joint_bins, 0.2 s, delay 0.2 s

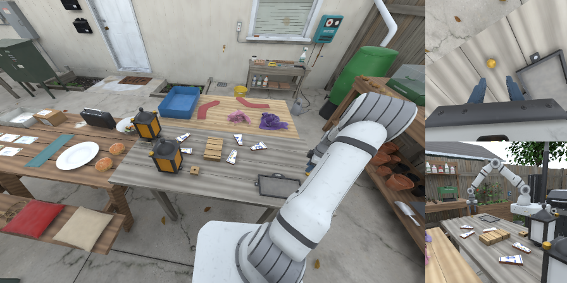R joints 39 43 97 0 40 -100, 496 -358 77, -1 0 -100, -87 49 1, 41. Torso joints 577. Base. Camera 4 155 760, 69 5 -72, 7 -100 0

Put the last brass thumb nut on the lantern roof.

129 131 126 130 128 123 95 128 128 128 128
